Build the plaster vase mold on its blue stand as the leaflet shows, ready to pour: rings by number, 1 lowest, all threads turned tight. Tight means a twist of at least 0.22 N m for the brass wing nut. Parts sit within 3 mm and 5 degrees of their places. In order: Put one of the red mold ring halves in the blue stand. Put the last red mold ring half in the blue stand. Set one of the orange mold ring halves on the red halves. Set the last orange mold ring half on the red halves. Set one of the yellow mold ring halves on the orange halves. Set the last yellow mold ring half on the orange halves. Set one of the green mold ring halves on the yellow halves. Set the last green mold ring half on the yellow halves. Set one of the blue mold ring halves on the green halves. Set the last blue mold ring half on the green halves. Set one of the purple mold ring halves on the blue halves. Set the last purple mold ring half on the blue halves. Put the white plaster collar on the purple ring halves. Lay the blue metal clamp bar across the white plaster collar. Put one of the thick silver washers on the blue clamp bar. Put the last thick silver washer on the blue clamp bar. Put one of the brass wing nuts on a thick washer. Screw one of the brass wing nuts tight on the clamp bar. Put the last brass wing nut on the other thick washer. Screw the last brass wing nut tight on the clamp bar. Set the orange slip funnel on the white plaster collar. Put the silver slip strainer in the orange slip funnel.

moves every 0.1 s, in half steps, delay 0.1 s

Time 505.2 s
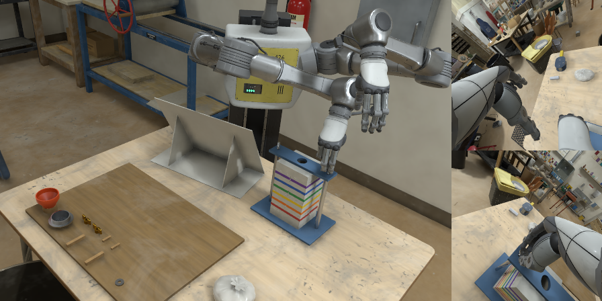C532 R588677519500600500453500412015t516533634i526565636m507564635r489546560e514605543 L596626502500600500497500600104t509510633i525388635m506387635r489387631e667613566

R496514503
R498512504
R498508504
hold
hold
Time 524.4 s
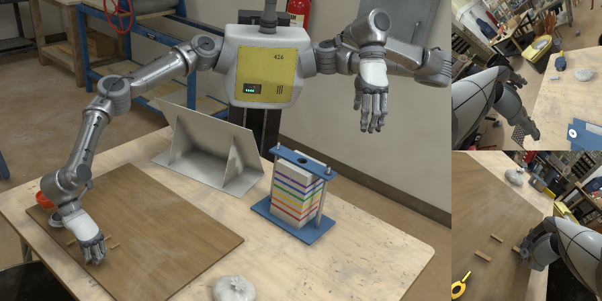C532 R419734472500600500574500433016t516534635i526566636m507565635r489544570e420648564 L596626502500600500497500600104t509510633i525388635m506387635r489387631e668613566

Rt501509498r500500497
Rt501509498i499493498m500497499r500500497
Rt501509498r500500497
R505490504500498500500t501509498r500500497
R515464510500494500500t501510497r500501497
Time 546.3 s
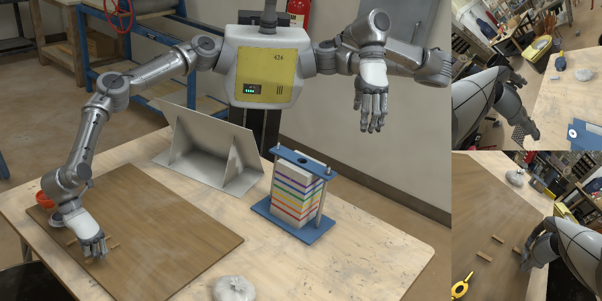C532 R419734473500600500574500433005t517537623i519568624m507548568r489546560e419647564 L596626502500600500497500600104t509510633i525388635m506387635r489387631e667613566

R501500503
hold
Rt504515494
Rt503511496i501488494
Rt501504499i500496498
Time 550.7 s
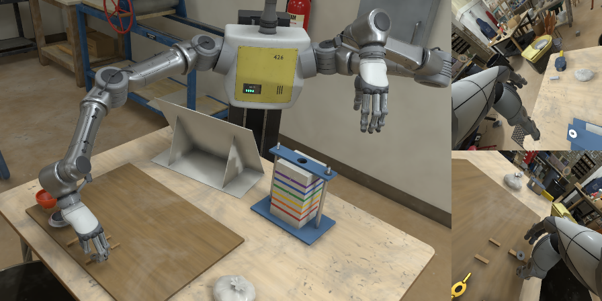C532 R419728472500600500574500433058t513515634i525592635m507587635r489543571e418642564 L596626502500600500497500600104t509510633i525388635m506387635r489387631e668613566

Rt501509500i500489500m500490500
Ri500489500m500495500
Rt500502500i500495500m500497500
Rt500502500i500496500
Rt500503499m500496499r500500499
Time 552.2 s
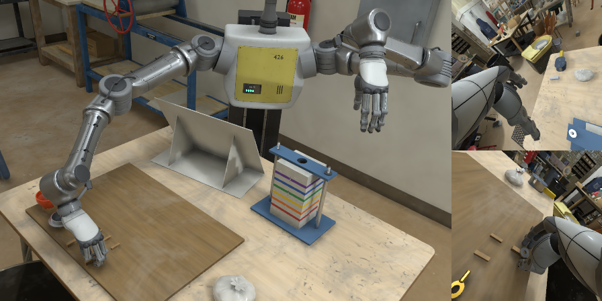C532 R419734472500600500574500433032t515526634i525575635m507575635r489543572e421647562 L596626502500600500497500600104t509510633i525388635m506387635r489387631e668613566

Rt501506500i500495500
Rt501505500i500495500m500495500
Rt501505500i500495500m500495500
Rt501505500i500495500m500495500
Rt500500499i500499500m500495500
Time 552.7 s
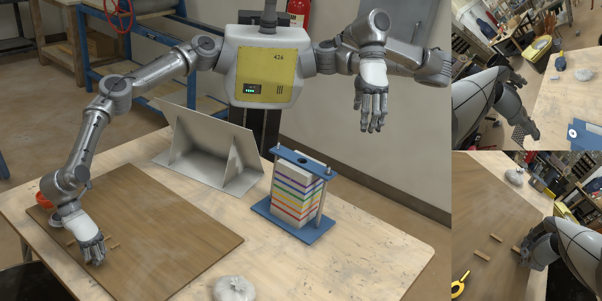C532 R419734472500600500574500433018t516533635i526568636m507567635r489543572e421647562 L596626502500600500497500600104t509510633i525388635m506387635r489387631e668613566

Rt500503499i500497499m500499500
Rt501508498i499495499m500499499r500500499
Rt501512497i499494498m500498498r500500497
Rt501510498i499495499
Rt501509498r500500497
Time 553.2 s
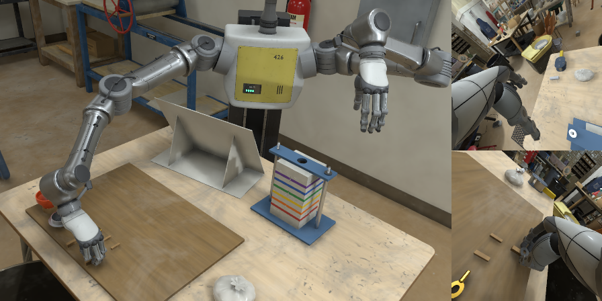C532 R419734472500600500574500433016t516534634i526567636m507566635r489544570e421647562 L596626502500600500497500600104t509510633i525388635m506387635r489387631e668613566

Rt501509498i499494498r500500497
Rt501509498r500500497
Rt501509498r500500497
R508482506500498500500t501509497r500500497
R518454513500494500500t501509497r500501497
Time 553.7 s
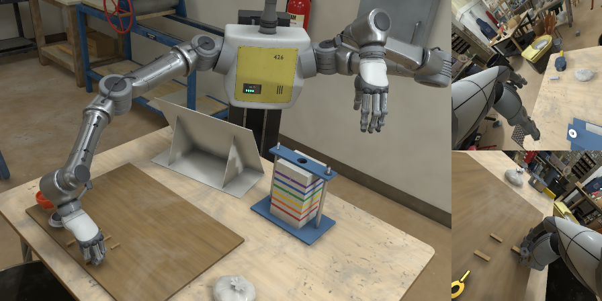C532 R419733472500600500575500433016t516534635i526567636m507566635r489544565e420647563 L596626502500600500497500600104t509510633i525388635m506387635r489387631e668613566

R541434526500484500500t501510497m499497499r500501497e470442526
R573432546500470500500t501510497i499493498e466438530
R598440560500458500500t501511497m500496499r500501498e473444525
R605448563501450498500t501511497e487458514
R602452560501446498500t501511497r500501499
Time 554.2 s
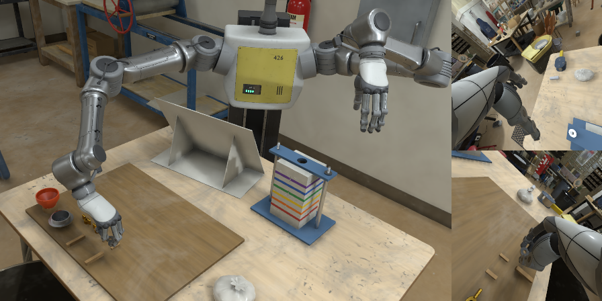C532 R435719482499600499588500453015t516535634i526567636m507565635r489545561e412631571 L596625502500600500497500600104t509510633i525388635m506387635r489387631e668613566

R600458561503442499500t501511497r500501499
R596458559503440499500t501511497
R595456556503438499500t501511497e519486478
R593458555503438499500t501511497e524490474
R593460555503436499500t501511497e528494469
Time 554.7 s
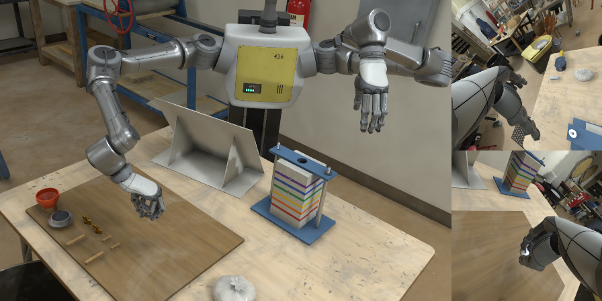C532 R460708496499600499600501504015t516535634i526567636m507565635r489546560e413626570 L596626502500600500497500600104t509510633i525388635m506387635r489387631e667613566

R591460555503434499500t501511497e535490464
R590460552501434498500t501511497
R589462551503434499500t501511497
R588460553503434499500t501511497
R588460553503434499500t501511497e556488451
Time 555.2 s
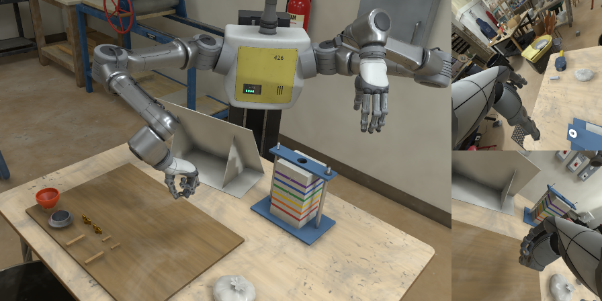C532 R483699510500600499581501558015t516535634i526567636m507565635r489546560e421623561 L596626502500600500497500600104t509510633i525388635m506387635r489387631e667613566

R590462554502434501500t501511497
R590462554502434501500t501511497
R590460554503434499500t501511497
R588460553503436499500t501511497e579490451
R590462554500438500500t501510497e584484454
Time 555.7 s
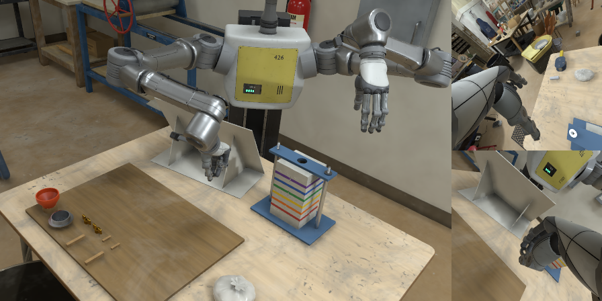C532 R505689523500600500534500594015t516535634i526567636m507565635r489546560e437619550 L596626502500600500497500600104t509510633i525388635m506387635r489387631e667613566

R593460555500438500500t501510497e592486455
R592458557500440500500t501511497e597484460
R594458558502442501500t501511498e604486463
R596458559502446501500t501510498e610482468
R600458561500448500500t501511497e616482475
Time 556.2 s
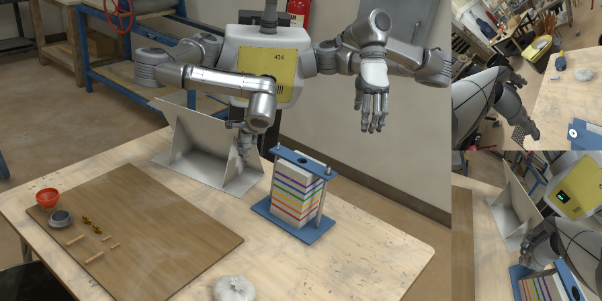C532 R530678537499600500480500598015t516535634i526567636m507565635r489546560e462614540 L596626502500600500497500600104t509510633i525388635m506387635r489387631e668613566

R602458564501452498500t501511497e619480483
R593470560501462498500t501511497e609488490
R572494545500476500500t501510497i499492498e585502494
R542510529501488498500t501510497e551514495
R515510511501496498500t501510497e519510498
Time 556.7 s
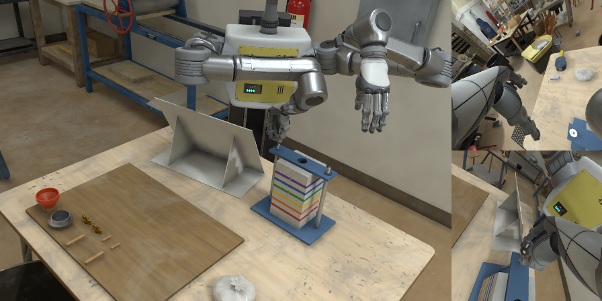C532 R553672551499600500448500586015t516535635i526567636m507565635r489546560e486611538 L597626502500600500497500600104t509510633i525388635m506387635r489387631e667613566

R500502504t501511497i498493498
hold
hold
hold
hold
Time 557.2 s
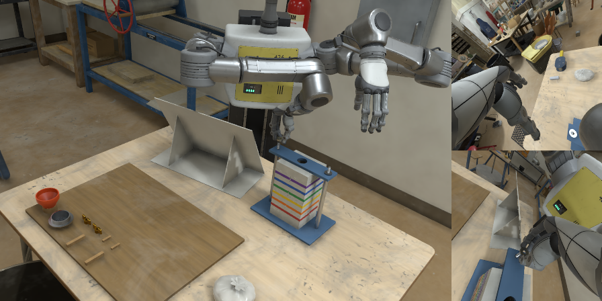C532 R554673552500600500448500585015t516535634i526567636m507565635r489546560e487611538 L596626502500600500497500600104t509510633i525388635m506387635r489387631e667613566

R496500500
R494502499
hold
hold
Rt501511497
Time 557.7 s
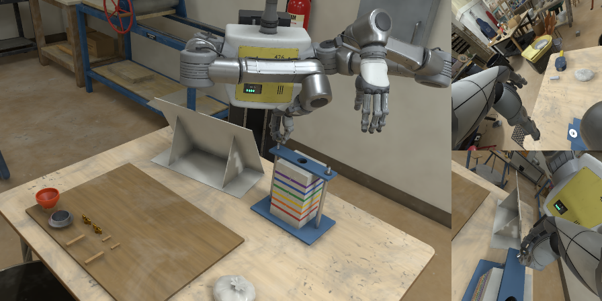C532 R554674551500600500448500585015t516535634i526567636m507565635r489546560e487612537 L597626502500600500497500600104t509510633i525388635m506387635r489387631e667613566

Rt501511497
R497502501t501511497
R497506501t501511497
R496506503t501511497
R498504504t501511497
R498504504t501511497
R499504502t501511497
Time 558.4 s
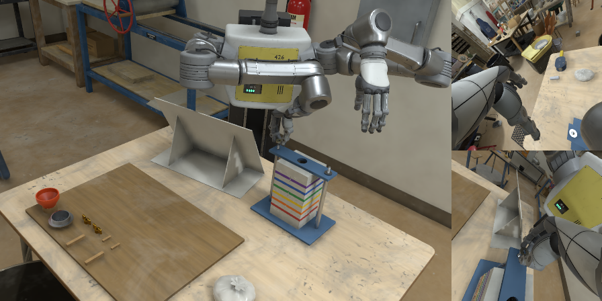C532 R554675551500600500448500585015t516535634i526567636m507565635r489546560e487613537 L596626502500600500497500600104t509510633i525388635m506387635r489387631e667613566

Rt501511497
Rt501511497
R496500503t501511497
Rt501511497
Rt501511497
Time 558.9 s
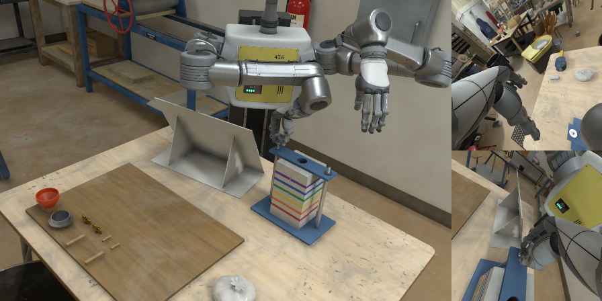C532 R554676551500600500448500585015t516535634i526567636m507565635r489546560e487613537 L596626502500600500497500600104t509510633i525388635m506387635r489387631e667613566

Rt501511497
Rt501511497
R499500502t501511497
R499502502t500511497
Rt500511497
Rt500510497
Rt500510497
Rt500510497
R496502503t500510497
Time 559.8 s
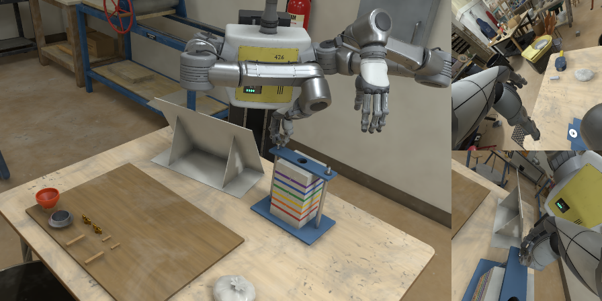C532 R554676551500600500448500585015t516535634i526567636m507565635r489546560e487614537 L596626502500600500497500600104t509510633i525388635m506387635r489387631e667613566

R496508503t500510497
R497512501t500511497
R499514502t500511497
R498512504t500511497
Rt500510497
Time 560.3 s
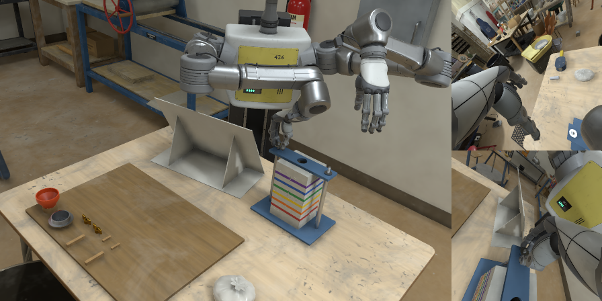C532 R554680551500600500448500585015t516535634i526567636m507565635r489546560e487616537 L596626502500600500497500600104t509510633i525388635m506387635r489387631e667613566

Rt500510497
R497500501t500510497
Rt500511497
Rt500506499i499495499m500498499
R499498502t500501500i500499500m500499500
R499496502t500499500i500501500m500501500
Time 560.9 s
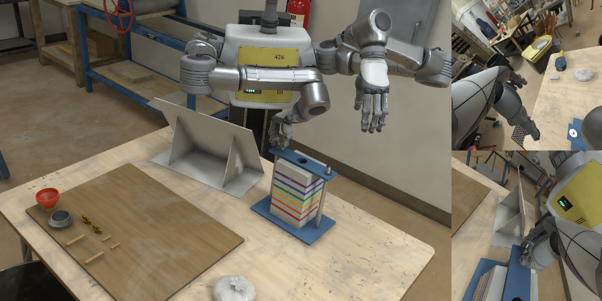C532 R554680551500600500448500585016t516534634i526567636m507566635r489546560e487616537 L596626502500600500497500600104t509510633i525388635m506387635r489387631e667613566

hold
Rt500499500i500501500m500501500
Rt500499500m500501500
Rt499496500i500504500m500504500
Rt499494500i500507499m500507500r500498504
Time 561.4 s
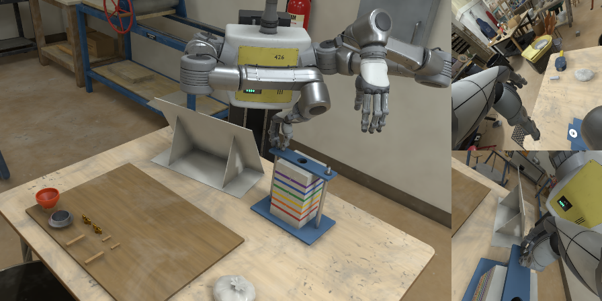C532 R554680551500600500448500585020t516532635i526569636m507568635r489546560e487616537 L596626502500600500497500600104t509510633i525388635m506387635r489387631e667613566

Ri500505499r500499506
R495490502m500504500r500499506
R489460499r500499506e491474505
R471444495500502500500r500499505
R432468485500508500500t500498500i500502500m500502500r500499504
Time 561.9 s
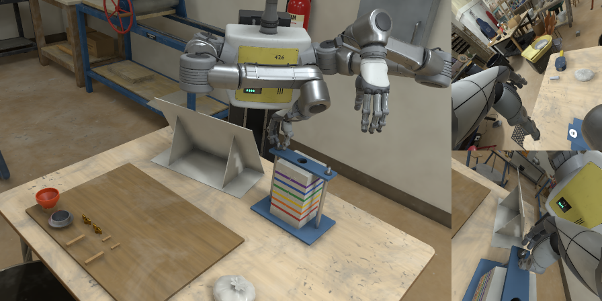C532 R553674551500600500448500585032t515527634i526575635m507575635r489544568e484611538 L597626502500600500497500600104t509510633i525388635m506387635r489387631e667613566

R395504474500514500500e396506508
R378528468500520500500i500501500e382516515
R379536471500522500500e383520522
R382538473502524501500e389522529
R383538471501526503500
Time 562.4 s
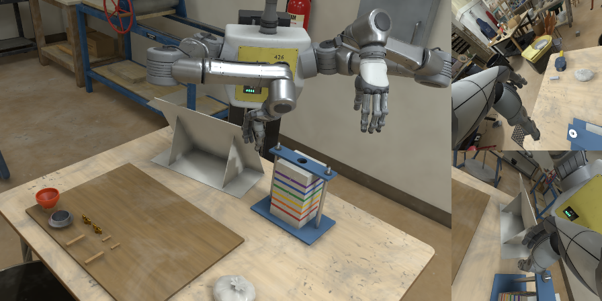C532 R526678544501600500462500592035t514525634i526577635m507576635r489543571e454614543 L596626502500600500497500600104t509510633i525388635m506387635r489387631e668613566

R383538471499528502500
R382538473499528502500
R380538472499530502500e412518549
R380538472499532502500e420512553
R385538472500532500500e429512552
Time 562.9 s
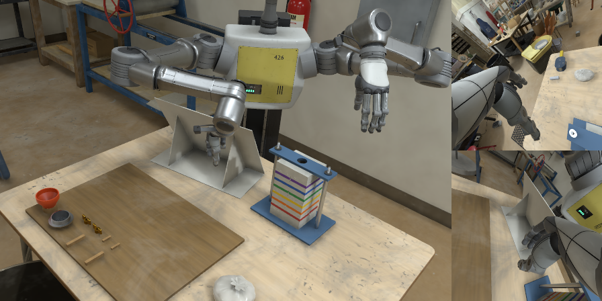C532 R495688536500600500487500599035t514525634i526577635m507576635r489543571e428619556 L596626502500600500497500600104t509510633i525388635m506387635r489387631e668613566

R385538472500532500500e439514549
R386538470499532502500
R383538471499532502500
R383538471499530502500
R385538472497530501500
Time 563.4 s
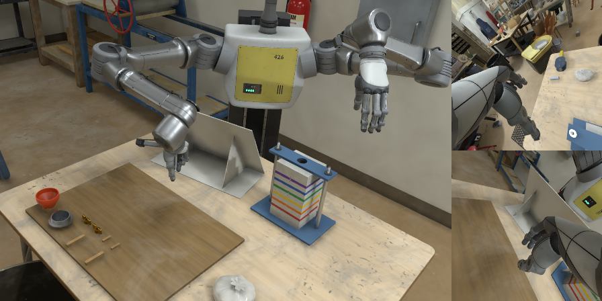C532 R464699528501600501517499599035t514525634i526577635m507576635r489543571e414624569 L596626502500600500497500600104t509510633i525388635m506387635r489387631e668613566

R385538472497530501500e479516521
R385538472499530502500e488518512
R386536470498528504500e494524504
R386538470498526504500e502528496
R386538470497524501500e508534488
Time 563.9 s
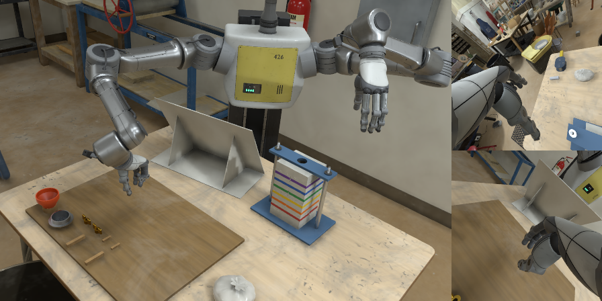C532 R433709520501600501542499591035t514525634i526577635m507576635r489543571e410629573 L596626502500600500497500600104t509510633i525388635m506387635r489387631e668613566

R388540471499522502500e518542475
R390544470499518502500
R406552473498514504500
R438556482498508504500
R469552490498504504500
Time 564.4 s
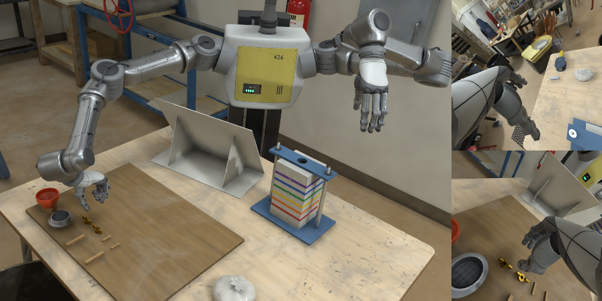C532 R404722513501600501558499582035t514525634i526577635m507576635r489543571e418643565 L596626502500600500497500600104t509510633i525388635m506387635r489387631e667613566

R493530497
hold
hold
hold
hold
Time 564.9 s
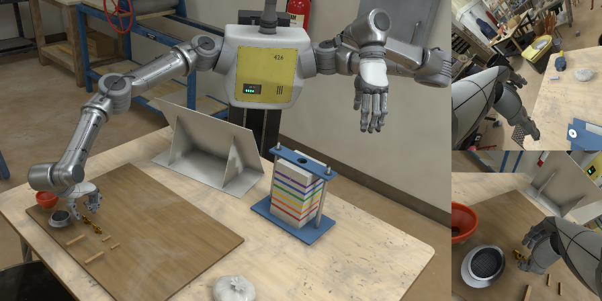C532 R402728512500600500558500581035t514525634i526577635m507576635r489543571e420646563 L596626502500600500497500600104t509510633i525388635m506387635r489387631e667613566

hold
R505496503
R507496503
R506496505
hold
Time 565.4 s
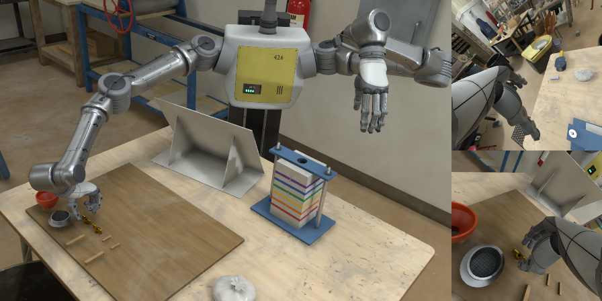C532 R402728512500600500558500581035t514525634i526577635m507576635r489543571e420646563 L596626502500600500497500600104t509510633i525388635m506387635r489387631e667613566

hold
hold
R503512504
R503528504500502500500
R505532504
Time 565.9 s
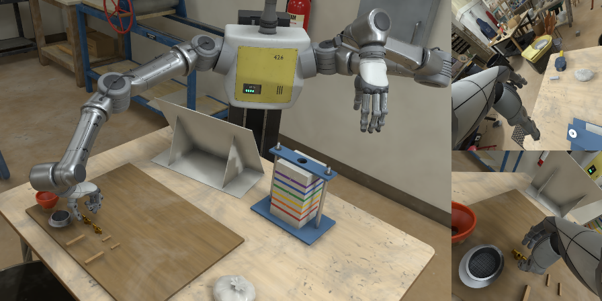C532 R402730512500600500558500581035t514525634i526577635m507576635r489543571e421649562 L596626502500600500497500600104t509510633i525388635m506387635r489387631e667613566

R503526504
R503514504
hold
Rt500503500i500498500m500498500
Rt501506500i500495500m500495500
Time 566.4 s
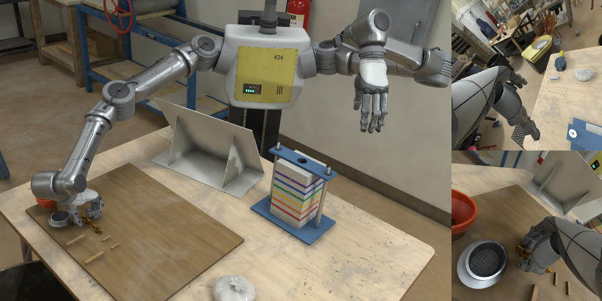C532 R402735512500600500559500581035t514525634i526577635m507576635r489543571e424652561 L596626502500600500497500600104t509510633i525388635m506387635r489387631e667613566

Ri500495500m500495500
Rt501506500i500495500m500495500
Rt501506500i500495500m500495500
Rt501506500i500495500m500495500
Rt501507500i500495500m500494500
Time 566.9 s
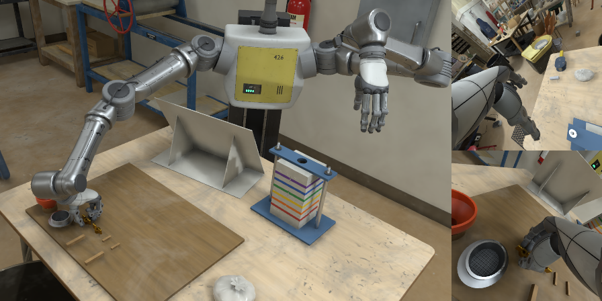C532 R402734512500600500559500581022t515531635i526569636m507569636r489543571e423652561 L596626502500600500497500600104t509510633i525388635m506387635r489387631e667613566

Rt501507500i500494500m500494500
Rt501508499i500494500m500494500
Rt501508499i500494500m500494500
Rt501504499i499499500m500494500
Rt501508498i499496499m499498499
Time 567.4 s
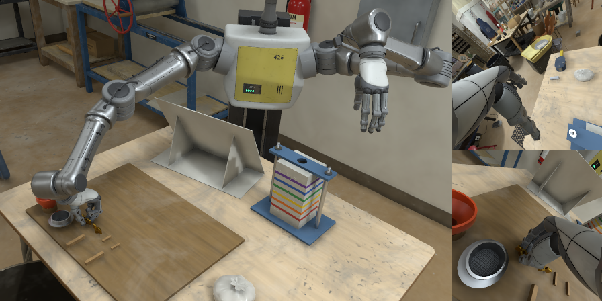C532 R402734512500600500559500581010t516535636i527563636m507560636r489543571e423651561 L596626502500600500497500600104t509510633i525388635m506387635r489387631e667613566

Rt502516495i498492497m499495497r500500498
Rt503524492i498488496m499492495r500500497
Rt503525491i497487495m499491495r500500497
Rt503525491r500500497
Rt502524491i497486495r500500497
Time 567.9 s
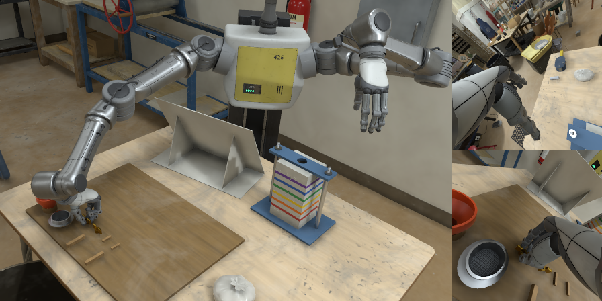C532 R402734512500600500559500581007t516537635i526563636m506558635r489543568e424652561 L596626502500600500497500600104t509510633i525388635m506387635r489387631e667613566

Rt502524491r500500497
Rt502524491r500500497
R502498505t502524491r500501497
R502488505t502524491r500501497e508490493 L501488503e497492496
R502472505t502524491e505474494 L501472503e497476496
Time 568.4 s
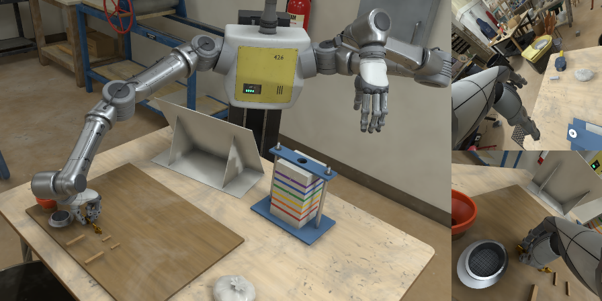C532 R402734512500600501559500581007t516537635i526563636m506558635r489544563e423651561 L596626502500600500497500600104t509510633i525388635m506387635r489387631e667612566

R503454504t502523491r500501498e501462498 L503456504e495466496
R505454504t501523492i496485494m500493497e503466499 L503458504e495466496
R505462504t501523492r500502499e509474495 L503464504e497470496
R503466504t501523492e512476493 L502466501e498470495
R503468504t501523492e513476491 L502470501e500472496
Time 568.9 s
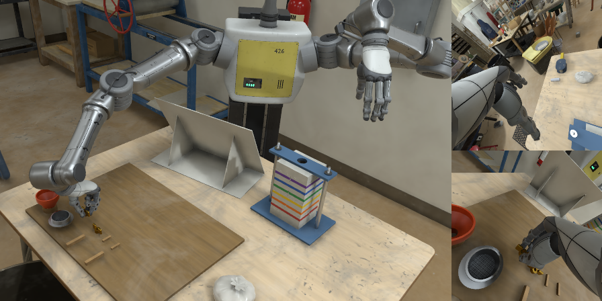C532 R403725512500600500559500581007t516538635i525563636m506558635r489546561e422641561 L596616502500600500497500600104t509510633i525388635m506387635r489387631e667603566

Rt501523491e519486489 Le501480498
Rt500521492i498486494m500495497
Rt500517494i498488495m500497498 L503500504
Rt499517494
Rt499517495
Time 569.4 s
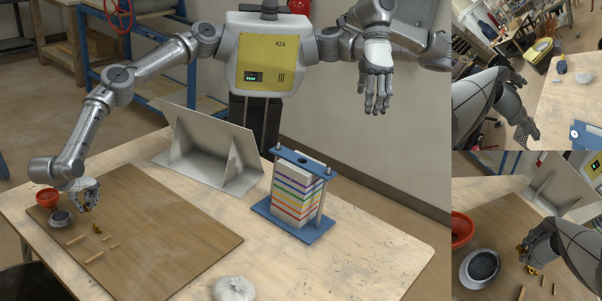C532 R402722512500600500559500581007t516538635i526563636m506559635r489547560e424639561 L596613502500600500497500600104t509510633i525388635m506387635r489387631e667600567

R505492503t499517495i498487496
R530480501498496499500t499517495
R562466501498490499500t499517495
R589450500500482500500t499518494m500495498
R607442498500476500500t499520493i497486495m500494498e490454502
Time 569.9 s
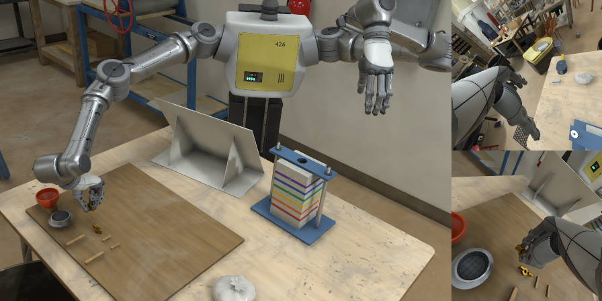C532 R410718511500600500555500584007t516537635i526563636m506559635r489547560e418631565 L596613502500600500497500600104t509510633i525388635m506387635r489387631e668600567

R616438493500472500500t499523491i497485494m500493497e507452490
R616440493501468498500t500523491 Le497502496
R616440493501466498500t499523492
R618440494501462498500t499523492i496485494e533476467
R616438493501460498500t499523492e544472459
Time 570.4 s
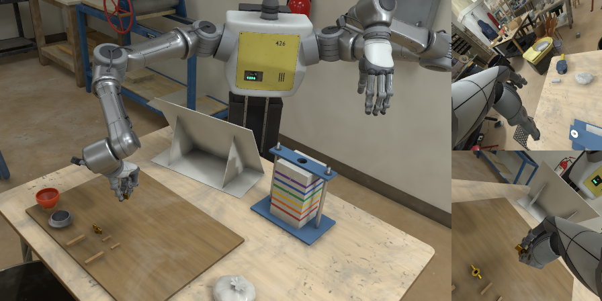C532 R440703509500600499530501596007t516538635i527563636m507559635r489547560e420621562 L596613502500600500497500600104t509510633i525388635m506387635r489387631e668600567

R615440495501460498500t499523491e549478457
R616442498500458500500t499523491e556476458
R616444502500458500500t499523491e562476454
R617446511500456500500t499523492e568462455
R617448520501456498500t499523492i496484494e571454458
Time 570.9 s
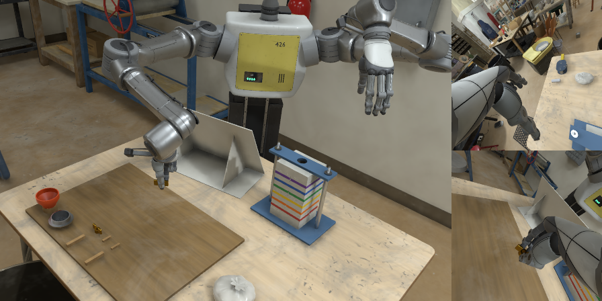C532 R470688508500600499492501600007t516538635i527563636m507558635r489547560e433612552 L596613502500600500497500600104t509510633i525388635m506387635r489387631e668600567

R616456531501456498500t499523492e576452461
R615456537501456498500t499523491e575454467
R611460546500456500500t499523491m500494497e575468469
R608466556502458501500t499523491e578460475
R605472563501460498500t499523491e584456478
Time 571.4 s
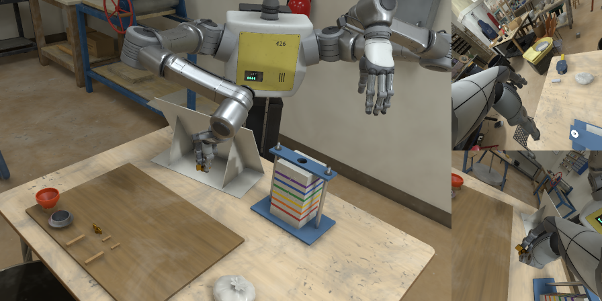C532 R501677517500600499453501588007t516538635i526563636m507558635r489547560e452599544 L596613502500600500497500600104t509510633i525388635m506387635r489387631e668600567

R603474567501460498500t498523491e580470481
R603476571501460498500t498522491e582484481
R601478572501464498500t498522491e586490483
R601478572501468498500t498522492e590490488
R601478572501470498500t498522492e597490491
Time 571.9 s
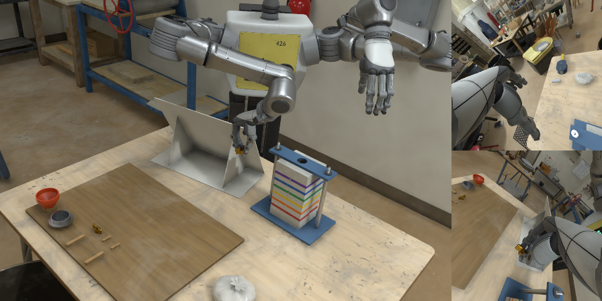C532 R528671535500600499425501566007t516538634i526563636m507558635r489547560e474592540 L596613502500600500497500600104t509510633i525388635m506387635r489387631e668600567

R603480573501472498500t498522492e602492495
R599484571501476498500t498523492e602496500
R577500557503482499500t498523492e583506502
R551518537501490498500t498523492
R525518518t498523492m499495498
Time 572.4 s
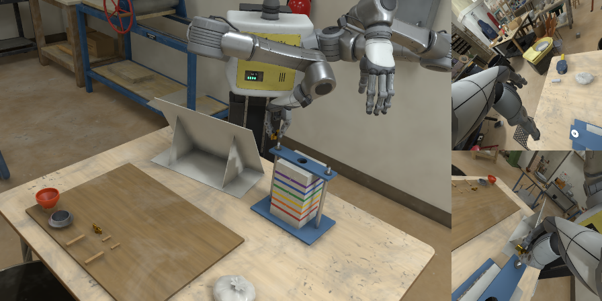C532 R553669551500600500412500548007t516538635i526563636m507558635r489547560e497592540 L597613502500600500497500600104t509510633i525388635m506387635r489387631e667600566

R506508507501500498500t497520493i497485494m499496498
Rt497519493
Rt497516495i498487495m500497499
Rt496516495
Rt496517494
